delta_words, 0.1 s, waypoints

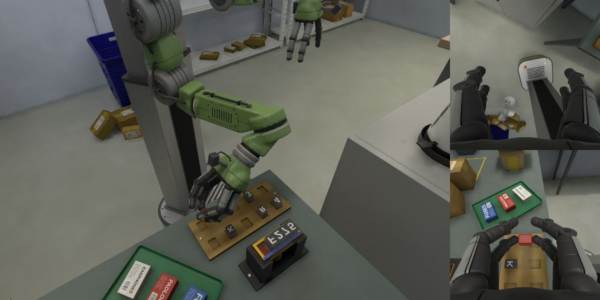R -77 527 345, -64 62 -45, -55 4 83, 20, tips 18 -18 147, 18 18 147, -18 20 147, -18 -20 148. L 239 367 835, 2 100 -8, -57 -6 -82, 126, tips 18 74 147, 18 -74 147, -18 -74 147, -18 74 147. Base. Camera 1416, -3 69 72, 100 5 0

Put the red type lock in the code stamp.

R right 29 up 34 near 22 tipnear 3 tipright 1 close 1t500500500i500500500m500496499r500503499 L right 1 B500500501
